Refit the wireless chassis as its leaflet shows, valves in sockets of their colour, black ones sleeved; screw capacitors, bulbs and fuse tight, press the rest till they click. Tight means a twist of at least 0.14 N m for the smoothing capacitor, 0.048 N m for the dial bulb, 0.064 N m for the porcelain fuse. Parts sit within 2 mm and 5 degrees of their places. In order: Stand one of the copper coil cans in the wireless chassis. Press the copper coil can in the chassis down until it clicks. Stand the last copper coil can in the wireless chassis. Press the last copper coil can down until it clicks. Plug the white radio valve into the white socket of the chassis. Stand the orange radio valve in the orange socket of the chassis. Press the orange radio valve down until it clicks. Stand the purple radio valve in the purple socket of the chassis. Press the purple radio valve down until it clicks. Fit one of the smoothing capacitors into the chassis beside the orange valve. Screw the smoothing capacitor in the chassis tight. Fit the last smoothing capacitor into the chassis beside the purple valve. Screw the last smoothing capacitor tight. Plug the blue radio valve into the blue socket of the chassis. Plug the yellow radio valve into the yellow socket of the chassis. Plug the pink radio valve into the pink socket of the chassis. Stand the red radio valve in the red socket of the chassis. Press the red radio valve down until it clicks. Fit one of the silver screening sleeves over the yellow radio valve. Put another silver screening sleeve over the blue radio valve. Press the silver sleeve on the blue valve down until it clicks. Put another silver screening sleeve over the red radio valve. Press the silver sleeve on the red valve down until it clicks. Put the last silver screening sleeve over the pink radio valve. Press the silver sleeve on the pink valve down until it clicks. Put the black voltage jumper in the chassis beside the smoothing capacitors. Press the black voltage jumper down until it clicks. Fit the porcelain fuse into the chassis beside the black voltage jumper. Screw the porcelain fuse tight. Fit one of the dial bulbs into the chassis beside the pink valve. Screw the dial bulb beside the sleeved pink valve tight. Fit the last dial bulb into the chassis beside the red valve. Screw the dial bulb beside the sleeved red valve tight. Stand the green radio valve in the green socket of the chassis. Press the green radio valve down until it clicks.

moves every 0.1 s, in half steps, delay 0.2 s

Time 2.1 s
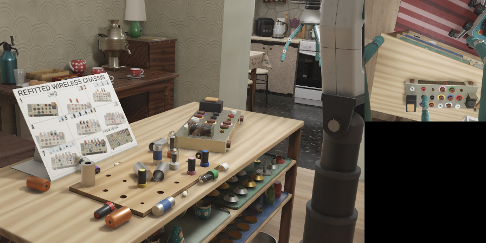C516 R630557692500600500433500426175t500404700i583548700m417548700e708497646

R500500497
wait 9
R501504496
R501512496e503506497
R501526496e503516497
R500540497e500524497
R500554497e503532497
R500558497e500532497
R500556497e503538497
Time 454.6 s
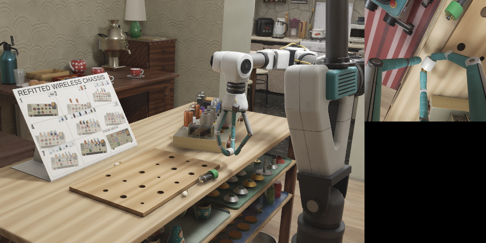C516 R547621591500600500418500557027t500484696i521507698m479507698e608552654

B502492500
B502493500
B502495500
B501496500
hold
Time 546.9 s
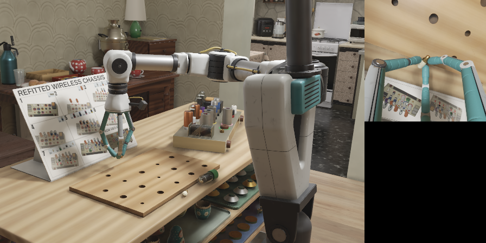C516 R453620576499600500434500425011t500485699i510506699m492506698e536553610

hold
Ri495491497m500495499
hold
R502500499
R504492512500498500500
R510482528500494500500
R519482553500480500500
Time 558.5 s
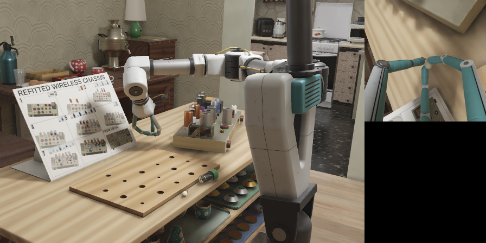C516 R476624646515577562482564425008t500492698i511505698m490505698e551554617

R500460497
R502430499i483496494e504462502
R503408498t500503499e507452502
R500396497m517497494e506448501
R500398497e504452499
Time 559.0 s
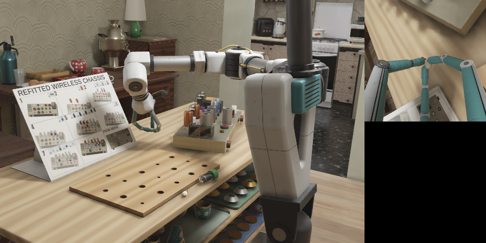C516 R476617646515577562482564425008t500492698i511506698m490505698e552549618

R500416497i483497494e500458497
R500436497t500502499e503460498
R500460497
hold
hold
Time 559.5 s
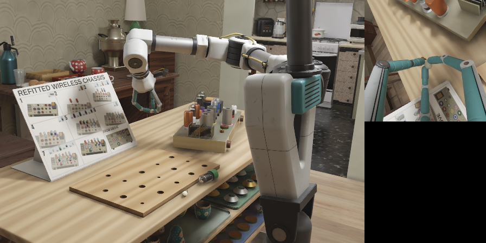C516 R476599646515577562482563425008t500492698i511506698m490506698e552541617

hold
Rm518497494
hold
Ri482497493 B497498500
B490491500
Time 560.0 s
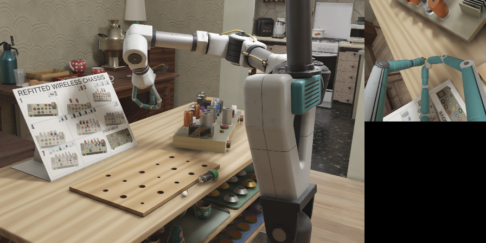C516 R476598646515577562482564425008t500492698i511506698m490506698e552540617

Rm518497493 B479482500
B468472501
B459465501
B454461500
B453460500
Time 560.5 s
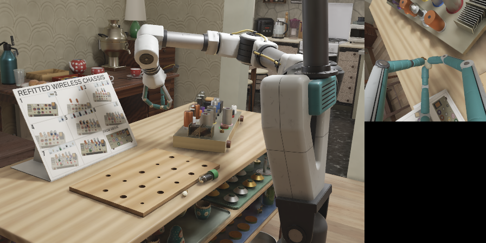C516 R491597647516577562482564425008t500492698i511506698m490506698e569540620

B454462500
B459466501
B466473500
B477481500
B488491500
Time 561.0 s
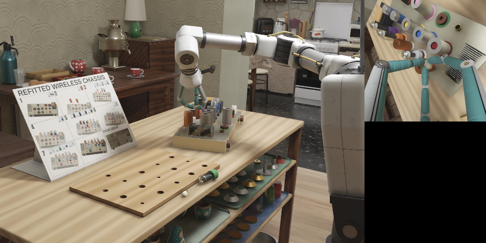C516 R521598652515577562482563425008t500492698i511506698m490506698e597540624

hold
hold
hold
hold
hold
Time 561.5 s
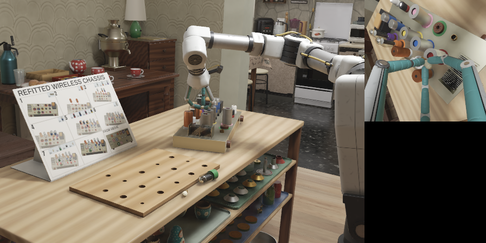C516 R523597651515577562482564425008t500492698i511506698m490506698e600540623

hold
hold
hold
hold
B500498500
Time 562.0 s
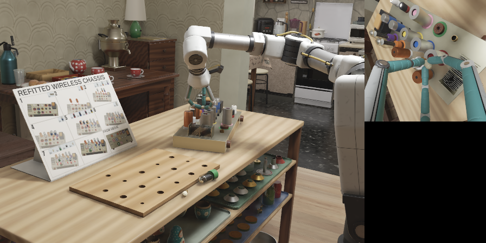C516 R524598652515577562482564425008t500492698i511506698m490506698e601540624

B500489500
B500475500
B500460500
B500449500
B501443500
B501444500
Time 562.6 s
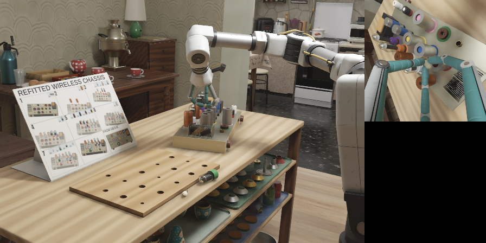C516 R529597661516577562482564425008t500492698i511506698m490506698e610540637

B500451500
Ri482496493 B500462499
B500477499
hold
hold
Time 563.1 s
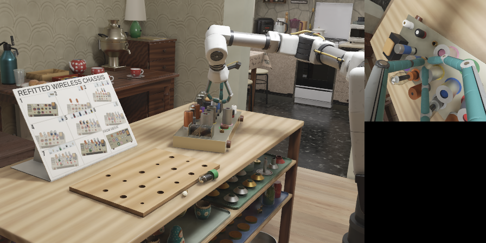C516 R545598686515578561481563425008t500492698i511506698m490506698e621540656

hold
hold
hold
hold
hold
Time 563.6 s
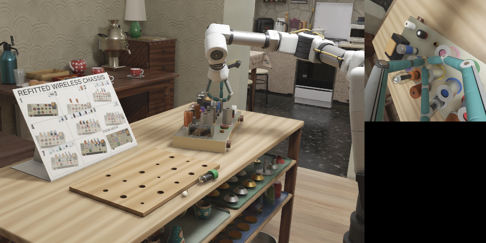C516 R543597683515577562482564425008t500492698i511506698m490506698e620540656

hold
hold
hold
R507490502497502505500
R512484508492504512500
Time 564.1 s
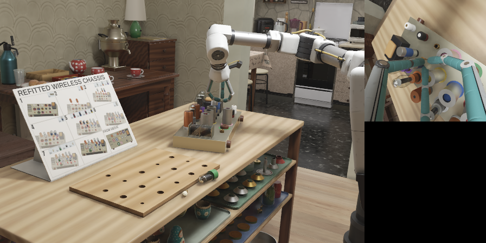C516 R545598685515577562482564425008t500492698i511506698m490506698e621540656

R521484517482506522500
R525492521474510531500
R528502526464512539500
R530506528458516544500
R530510528455518546500
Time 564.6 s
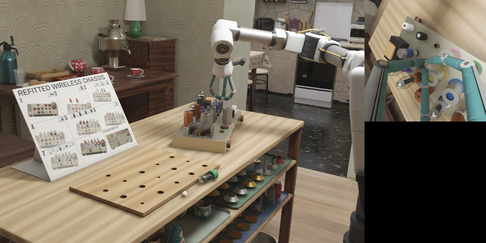C516 R547596687508585553472553420008t500492698i511506698m490506698e632541659

R528512529452520546500
R527514527448522544500
R527516527445522541500
R527520527444522539500
R525524526442522536500
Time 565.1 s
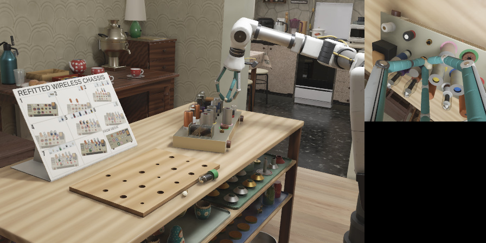C516 R551599691485596523450513414008t500492698i511506698m490506698e650548662

R523526525442520533500
R521528524441520532500
R517530522441520529500m518496493
R519530521443518525500
R515530519447516519500
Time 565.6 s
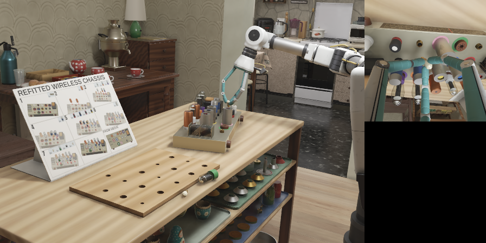C516 R554604694463592488440466427008t500492698i511506698m490506698e659556662

R514532514451512516500
R512534511463510511500
R511534507473506508500
R507524502484504505500
hold
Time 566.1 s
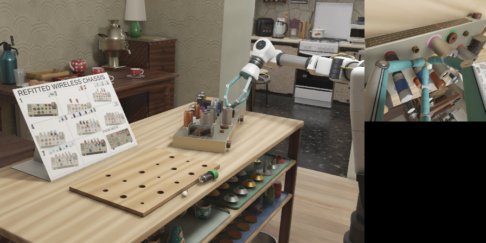C516 R556610696450578462440438450008t500492698i511506698m490506698e657563661

hold
hold
hold
R499508496503500500500
R499514493
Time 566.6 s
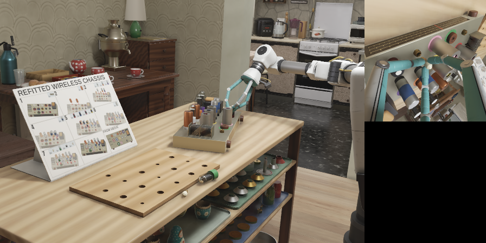C516 R556612697448575459441434454008t500492698i511506698m490506698e656564661

R501520494
R501522494503500500500
R502522496
R500520497
hold
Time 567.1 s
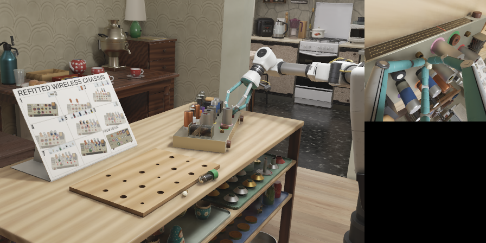C516 R556615696448576460441434453008t500492698i511506698m490506698e657566661

hold
Rm519496493
R502502496m517496494
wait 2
Rt500501500i491498497m509498497
Rt500499500i500500501m501500500
Ri501500500m499500500
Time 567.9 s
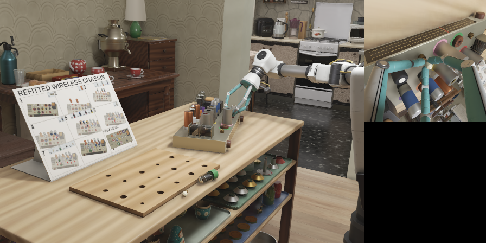C516 R556617696448576460441435453011t500492698i512507699m488507699e658566661

Rt500498500i501501500m499501500
Rt500497500i502501499m499501499
Rt500497500i502502500m498501500
Rt500492501i505503500m495503500
Rt500492501i503502501m495503501
Rm497502501
Rt500497501
R500498497503498498500
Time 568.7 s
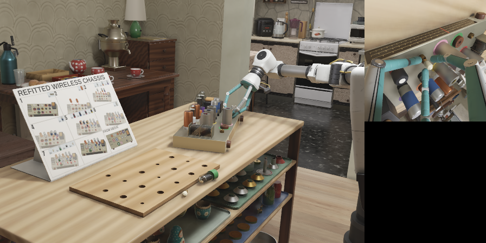C516 R556617696448576460441435453025t500482699i517510699m483510699e658566661

R499496496511494494500
R497494492521486488500
R491492489532480482500
R489490486541472475500
R488490484546466468500e453454504
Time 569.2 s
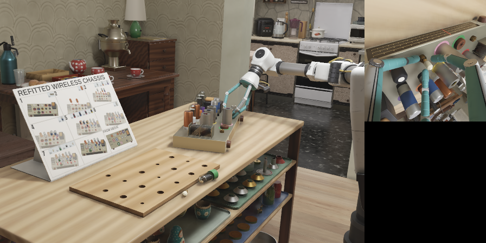C516 R556617696454582464441442444027t500480699i517510699m483510699e656564661

R486490486550462466500t500502500i498499500m502499500e443450505
R486490486549460461500t500506498i493496498m507496498
R487490487544460462500t500501500i499499500m501499500
R488492489538464465500m500500501
R491494489531470468500t500498501m498501501
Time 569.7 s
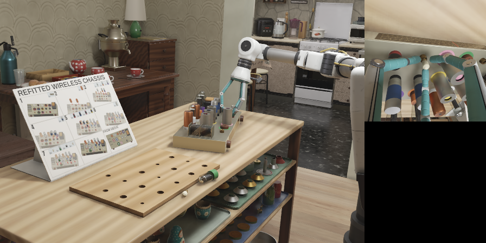C516 R555616695482597485450478416017t500484698i513507698m487508698e646555662

R493496491523476474500
R497498492516484482500
R498498494
Rt500504500i496498500m504498500
hold
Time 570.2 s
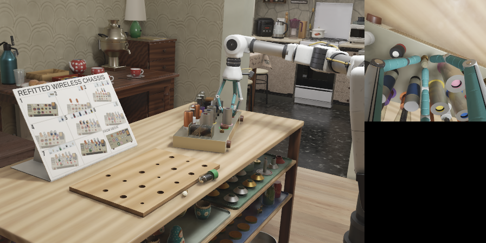C516 R555616695500600500462500407022t500482699i515508699m485509699e638551661

Rt500504500m504498500
Rt500501500m501499500
Rt500505498i494497498m506496498
Rt500510496i488493495m512493495
Rt500508497i491495496m510494496
hold
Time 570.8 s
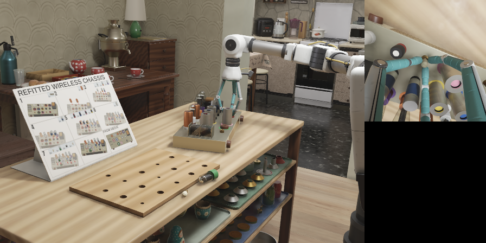C516 R555615695500600500462500407011t500487699i510506699m490506699e638551661

hold
R500502497i493496497
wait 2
R504502499495528509500
R507502499491558517500
R507502499491582517500
R506502498492586509500t500507498i491495497m509493496
R503502498494564502500t500508498i490494496m511491495
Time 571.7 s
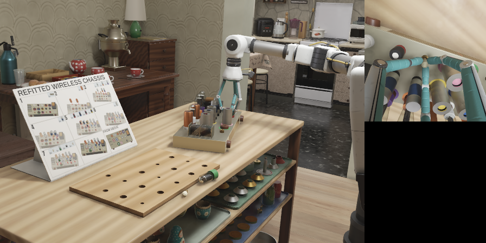C516 R555616695495600498447495415009t500488698i509505698m491506699e642552662

R500502497t500506498i492495497m509493496
Rt500502499i497499499m503498499
Rt500499500i500501500m500501500
Rt500499500i501501500m499501500
R500500497501492502500t500499500
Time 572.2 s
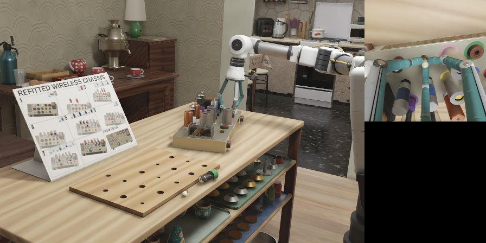C516 R555616695491600497422491438010t500488698i509505698m490507699e643553662

R500500497504456502500
R500500497508414504500
R502500496511382504500
R502500496512366503500
R502500496514360504500
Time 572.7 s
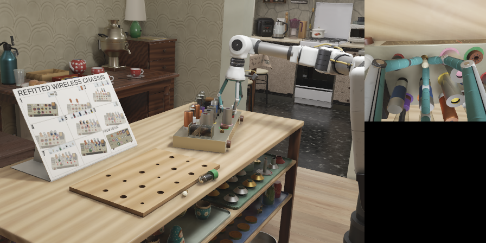C516 R555616695491600497441492419013t500487698i510507698m489508699e643553662

R500500497511366504500t500499501i501500501m501498500
R500500497508402504500t500502501i499499501e497492500
Rt500502500i497498500m504497499
R500498497503478500500t500507497i491494496m510494496
R500498497500500500500t500508497i488493495m512493495
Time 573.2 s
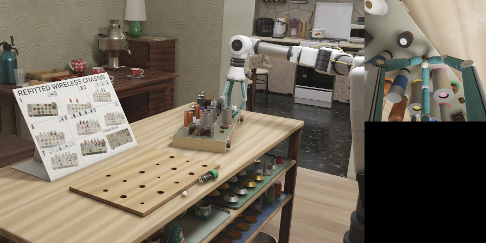C516 R555616695491600496523499403012t500487699i511506699m490506699e643553662

R500500497497542500500t500508497m512493495
R500498497493586498500t500509497i489493495m513493495
R502498499492620496500i488493495
R502498499489634496500m512492495
R503498498489640496500t500510497i486493495m513491495
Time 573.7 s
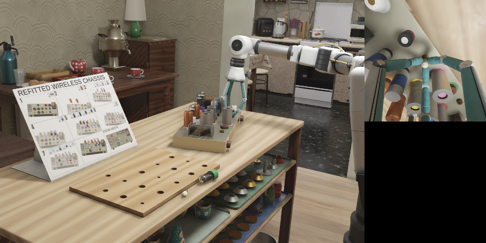C516 R555616695491600497501497400009t500488698i509505698m492506699e643552662

R503498498489634496500m513490494
R502498496490598497500i486492494
R502498496494556499500t500507498i489494496m510492496
R502498496497522500500t500502500i496498499m504497499
Rt500499500i501500500m500501500
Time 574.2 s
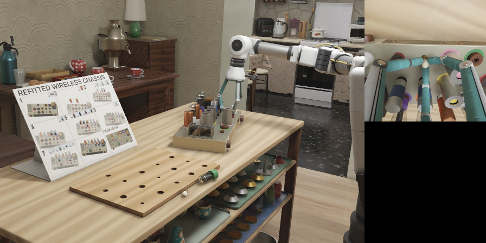C516 R555616695491600497425491434009t500489698i509505699m492506699e644553662

Rt500499500i501501500m499501500
Rt500498499i502501499m499501499
hold
R500500497500492500500
R500500497504456502500t500501500
R500500497508414504500
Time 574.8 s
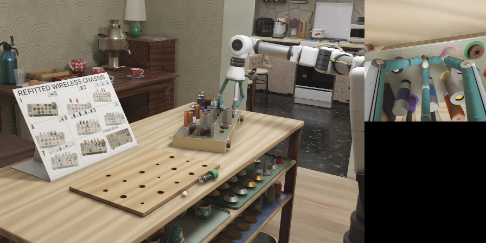C516 R555616695491600497422491438014t500486698i511507698m489508699e644553662

R500500497511380504500
R500500497514366504500
R500500497514362504500
R502500496514366504500t500499502i500500501m500498501
R502500496510402503500t500501502i498499501m501498501e497492500
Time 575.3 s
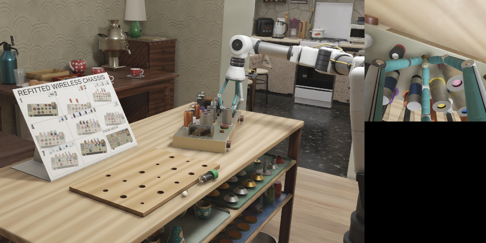C516 R555616695491600497475495403014t500487698i512507698m489508699e643553662

Rt500502501
Rt500503499i496497499m505497499
R500500497500494500500t500507497i491495496m510494496
Rt500509496i490494495m511493495
R500498497500506500500t500509497i490494496m511493495
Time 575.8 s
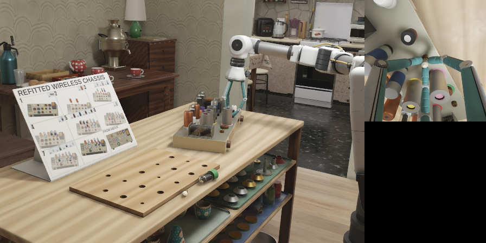C516 R555616695491600497527500404011t500487699i510506699m490506700e644552662

R500498497497544500500m511493495
R500498497493586498500i489493496
R503498498489620496500t500509497m512493495
R503498498489634496500
R502498496488640494500t500510497i486493495m513491495
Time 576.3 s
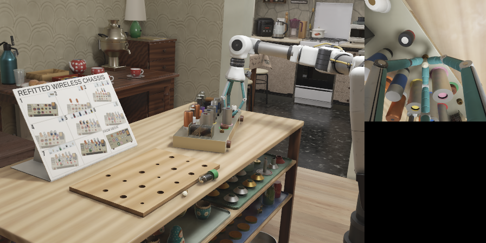C516 R555616695491600497501497400009t500488699i510505699m492506699e644552662

R502498496489634496500t500511496i485493494m514489494
R502500496490598497500
Rt500508497i489494495m511492495
R502498496497522500500t500503500i496498499m504497499
Rt500499500i501500500m500501500
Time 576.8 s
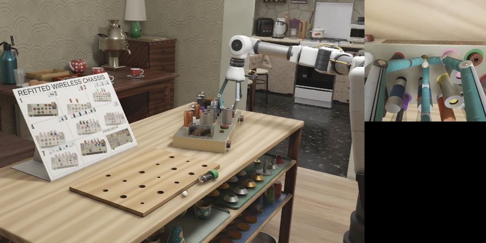C516 R555616695491600497428492431009t500489699i509505699m492506699e643553662

Rt500499500m499501500
Rt500498500i502501500m499501500
Rt500498500i502501500m499501500
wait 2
R500500497503492500500i501501500m498500499
R500500497506456501500i501501500
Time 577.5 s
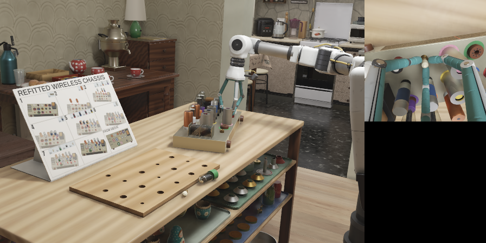C516 R555616695491600497422491439015t500485699i512507699m489508700e643553662

R500500497508414504500t500499500i501501500m498500500
R502500499511380504500
R502502499511366504500i501500500m499500500
R503500498512362503500
R502500496512366503500t500501501i498499500m502498500e494492499
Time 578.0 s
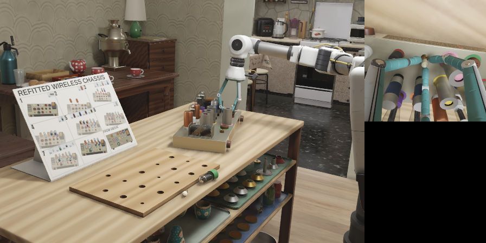C516 R555616695491600497457493410018t500484699i513508699m487508700e643553662

R499500496510402503500t500504500i496498500m504498500
R500500497505444503500t500504500i496498500m504498500
R500500497t500503499i496498499m503498499
Rt500507498i491495497m509495497
Rt500511496i486491494m514492494
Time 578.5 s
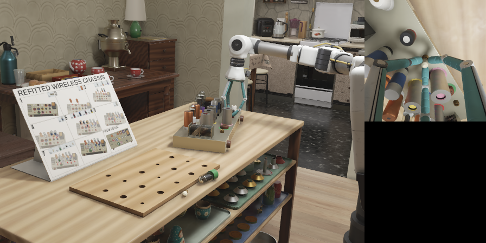C516 R555616695491600497526499404012t500487699i511506700m490506699e643552662

R500500497500508500500t500511496i486491494m515491494
R500500497496544498500m514492494
R500500497493586498500
R500500497489620496500
R502500496489634496500m513491494
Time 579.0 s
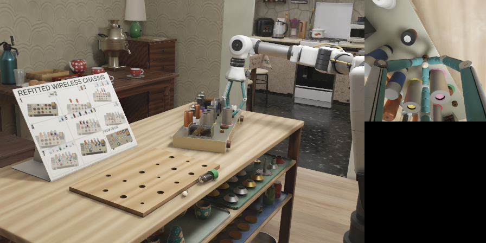C516 R555616695491600497517498401009t500489699i509505699m491506699e643552662

R502500496488640494500
R502500496489634496500
R502500496492598496500
hold
R502498496497522500500
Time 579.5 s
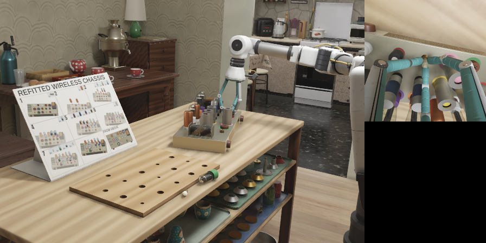C516 R555616695491600497432492427009t500489698i509505699m491506699e644553662

hold
hold
hold
Rt500505498i493496497m507495497
Rt500501500i499500500m500500501
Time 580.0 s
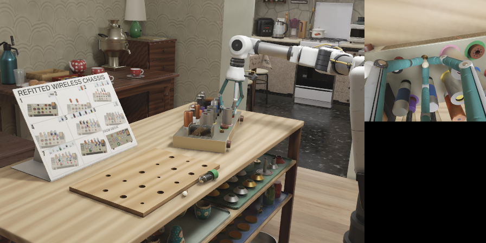C516 R555616695491600497421491439010t500488698i509506699m490506699e644553662

Rt500499500i501500500m499500500
Rt500498500i502501500m499501500
R500500497t500498500m499501499
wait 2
Ri502501500m499500500
R500500497503476500500t500499500m498500500
R500500497507434502500i502501500
R500500497510394503500t500498500
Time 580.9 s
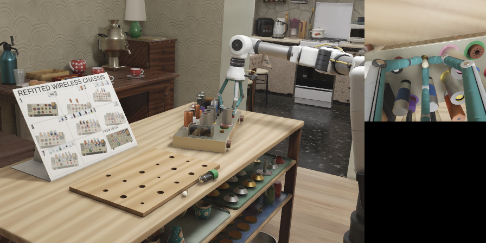C516 R555616695491600497423491437016t500486699i513507699m488507699e643553662

R500500497511372504500
R500500497514362504500t500499501e496494501
R500500497514360504500
R502500496511382504500
R502500496507424502500
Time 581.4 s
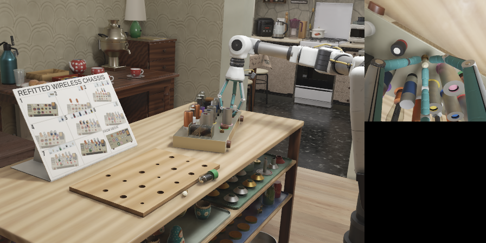C516 R555616695491600497495497400019t500484700i514508699m487508699e643553662

Rm499501501
hold
Rt500505500i496498500m504498500
hold
Rt500501500i500499500m501499500
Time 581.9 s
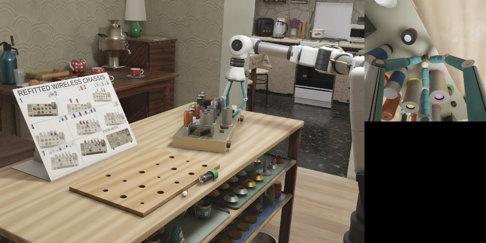C516 R555616695491600497528499404018t500485700i513508699m487508700e643553662

Rt500504498i495497498m505497498
Rt500509496i490494495m511494495
Rt500513495i485492494m515491494
R500498497497524500500
R502498496494566499500i487492495m513492495
R502498496492604496500
R502498496489628496500
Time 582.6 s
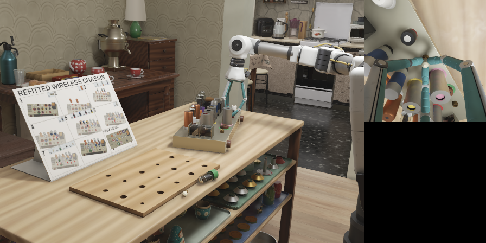C516 R555616695491600497516498401009t500489698i510505698m491505698e643553662

R502500496488638494500
R502500496486640496500
R502500496489618496500
R502498496493576498500
Rt500505498i493496497m507496497
